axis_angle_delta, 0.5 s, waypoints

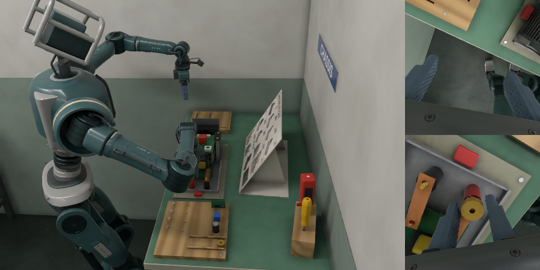R 404 -115 53, 0 0 -100, -97 -22 0, 33. L 524 298 214, 0 0 -100, -24 -97 0, 84. Base. Camera 44 -1335 995, 28 81 -51, 94 -35 -4

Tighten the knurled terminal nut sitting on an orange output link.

right position: -0.2 -0.2 0.0; rotation: 0.00 0.00 1.00 66.4
left position: 0.0 0.0 0.0
base: 0.0 0.0 0.0
